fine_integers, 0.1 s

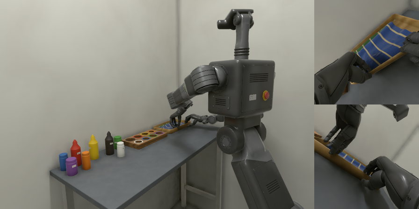R 608 -209 33, 65 28 -70, 65 27 71, 20, tips 15 30 125, 21 65 125, 4 64 125, -13 65 122, -28 67 109. L 584 -75 40, -4 -1 -100, -94 -33 4, 3, tips 15 -34 125, 22 -51 126, 4 -52 126, -12 -51 122, -27 -49 109. Base. Camera -572 827 448, 84 -53 -16, -54 -84 -3
60775,-20913,3301,14150,21383,8958,1995,1477,2962,12462,2060,6485,12545,439,6431,12536,-1251,6471,12169,-2772,6696,10927,58411,-7508,4028,25374,-18076,-399,255,1530,-3438,12548,2188,-5146,12596,417,-5239,12617,-1193,-5136,12152,-2722,-4883,10938,0,0,0

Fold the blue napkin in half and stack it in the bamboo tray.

60701,-20893,3038,14185,21429,8916,1806,1491,2952,12464,2049,6418,12577,472,6190,12453,-1255,6529,12173,-2751,6737,10923,58350,-7524,4290,25370,-18072,-404,0,1572,-4280,12332,2114,-4746,12508,364,-5002,12471,-1249,-5047,12135,-2710,-4947,10931,-3,8,1
